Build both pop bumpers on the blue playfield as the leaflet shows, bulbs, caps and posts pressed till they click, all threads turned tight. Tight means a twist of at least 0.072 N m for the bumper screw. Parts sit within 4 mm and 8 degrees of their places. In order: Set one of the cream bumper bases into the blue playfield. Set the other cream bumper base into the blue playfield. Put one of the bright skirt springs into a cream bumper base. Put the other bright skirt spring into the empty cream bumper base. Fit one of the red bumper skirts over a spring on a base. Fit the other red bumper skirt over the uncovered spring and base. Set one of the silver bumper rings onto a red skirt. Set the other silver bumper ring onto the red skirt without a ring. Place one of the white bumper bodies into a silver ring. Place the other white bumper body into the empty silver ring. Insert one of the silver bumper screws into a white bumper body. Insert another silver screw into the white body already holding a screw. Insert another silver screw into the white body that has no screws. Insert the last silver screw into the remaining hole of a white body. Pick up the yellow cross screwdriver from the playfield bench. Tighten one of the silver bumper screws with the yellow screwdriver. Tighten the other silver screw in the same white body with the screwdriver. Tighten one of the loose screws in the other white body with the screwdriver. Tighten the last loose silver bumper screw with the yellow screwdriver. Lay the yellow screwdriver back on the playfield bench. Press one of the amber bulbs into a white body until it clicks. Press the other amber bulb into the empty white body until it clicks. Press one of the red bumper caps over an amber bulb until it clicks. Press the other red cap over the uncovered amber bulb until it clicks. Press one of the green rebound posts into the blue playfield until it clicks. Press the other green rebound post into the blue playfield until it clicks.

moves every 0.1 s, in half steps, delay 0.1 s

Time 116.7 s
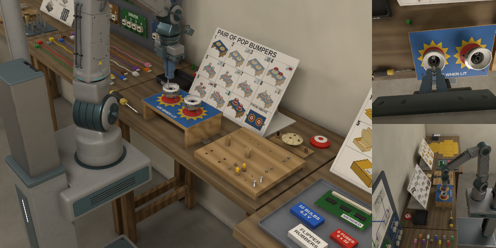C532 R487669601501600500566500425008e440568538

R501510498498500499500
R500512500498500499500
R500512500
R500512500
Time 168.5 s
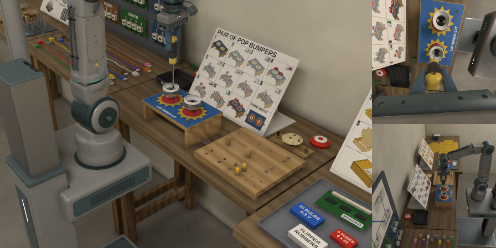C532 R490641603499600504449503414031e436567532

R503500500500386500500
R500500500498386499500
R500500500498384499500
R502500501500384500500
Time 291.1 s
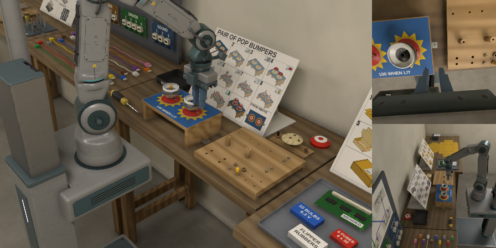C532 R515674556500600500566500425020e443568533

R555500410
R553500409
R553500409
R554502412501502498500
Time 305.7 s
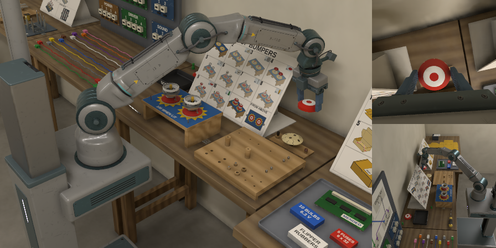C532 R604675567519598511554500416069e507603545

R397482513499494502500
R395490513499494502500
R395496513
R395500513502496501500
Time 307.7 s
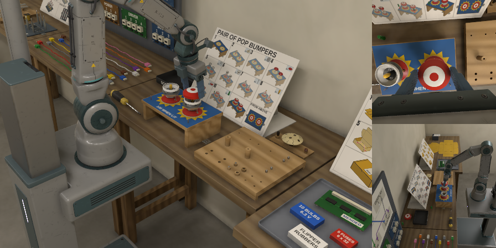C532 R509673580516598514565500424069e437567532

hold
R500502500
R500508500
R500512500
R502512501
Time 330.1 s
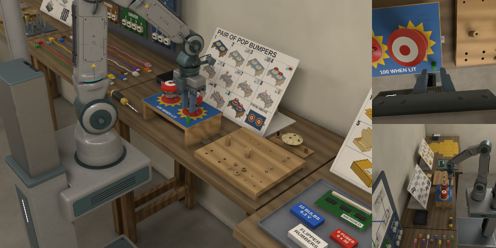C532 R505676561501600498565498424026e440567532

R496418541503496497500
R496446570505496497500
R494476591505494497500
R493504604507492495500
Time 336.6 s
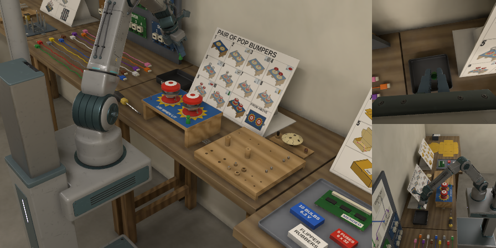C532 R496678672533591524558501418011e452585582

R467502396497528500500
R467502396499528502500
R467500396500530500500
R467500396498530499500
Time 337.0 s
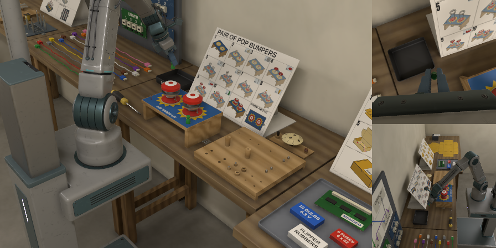C532 R489678649538591517540501408011e443576569

R466500398497528500500
R466502398497528500500
R467500396498530499500
R466500398500530500500
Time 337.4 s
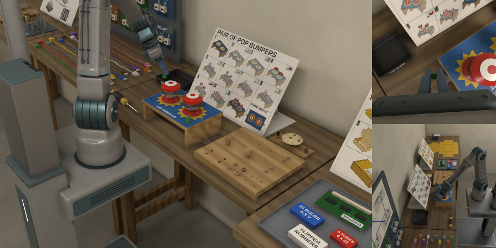C532 R481678627541591508519500402011e438570555

R468500402499526502500
R471500410499524502500
R477506434498520499500
R485516462498512499500
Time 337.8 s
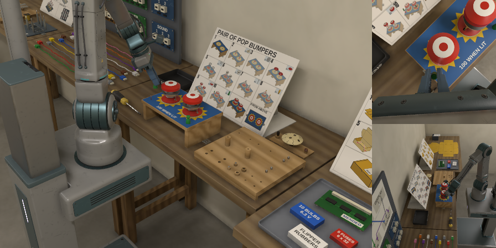C532 R474678606541591500499501400011e436567539

R493516484
hold
hold
R500500500
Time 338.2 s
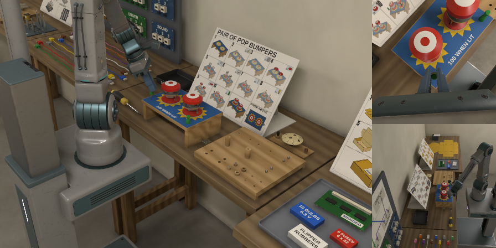C532 R472681600542591497493500400011e436567538

hold
R500502500500500503500
R497506503
R495510503500500503500
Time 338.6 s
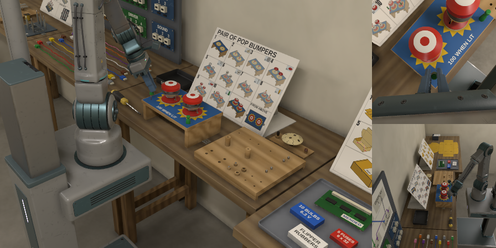C532 R472681600540591497493500400011e436567538

R495510503
R499510502
R500512500
R500512500
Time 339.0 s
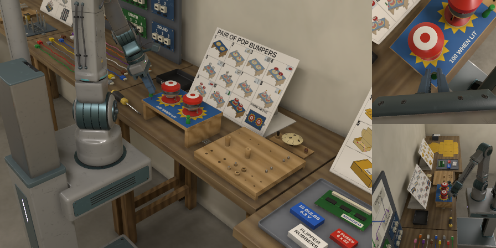C532 R471683601540592497493500400011e436567540

R500510500
R500510500
R500512500
R500512500
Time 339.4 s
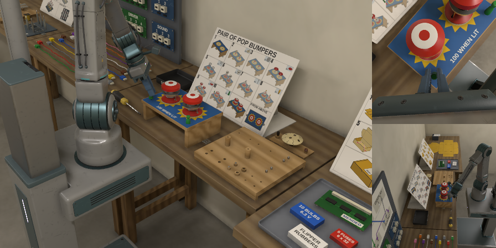C532 R471686601540592497493500400011e436568542

R500510500
R500510500
R500514500
R500520500
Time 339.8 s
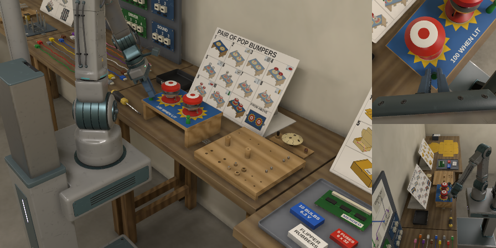C532 R471687601540592498493500400011e436568544

R500522500
R502500501
hold
hold
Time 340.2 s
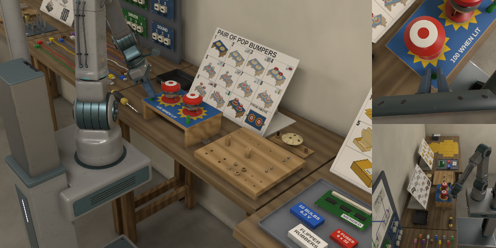C532 R471687601540592497493500400011e436568544

hold
hold
hold
R500500500500500500515
hold
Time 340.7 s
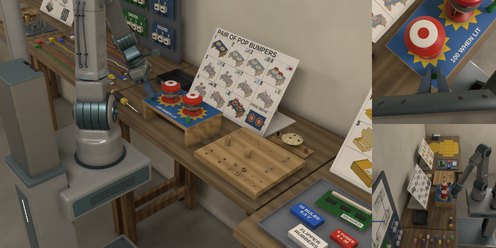C532 R471687601540592497493500400011e436568544

hold
hold
R500496500
R500478500
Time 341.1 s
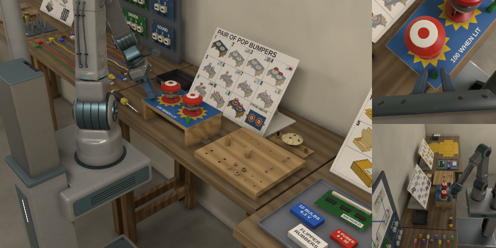C532 R471687601540592497493500400026e436568544

R498454499
R495426493
R489408488
R479402482
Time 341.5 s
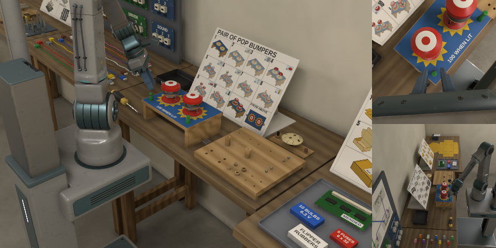C532 R470675600540592498493500400026e435567535

R476410479500500500540
R481430482499500502540
R489454488499500502540
R495480496500500500540
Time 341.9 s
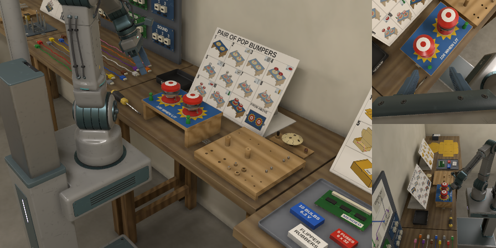C532 R466657596539592498494500400066e435568518

R498496499498500499540
R500500500498500499514
hold
hold
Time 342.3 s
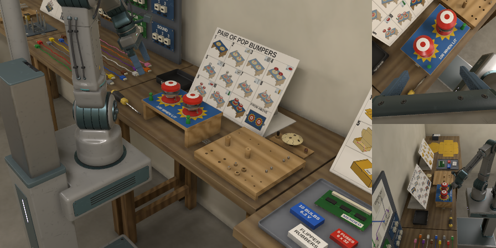C532 R465656596540592497494500400110e434568516

hold
hold
hold
hold
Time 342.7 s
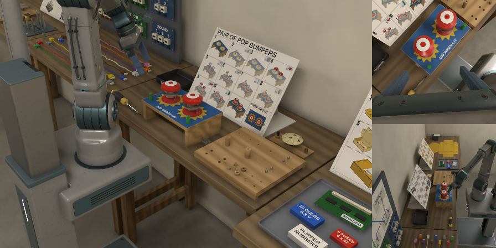C532 R465656596540592497494500400110e434568516

hold
hold
hold
hold
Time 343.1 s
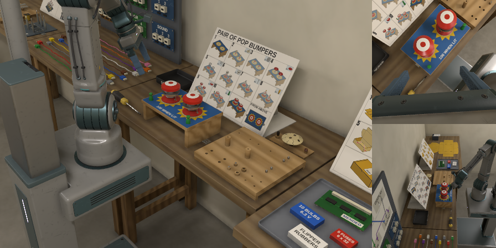C532 R465656596540592497494500400110e434568516

done
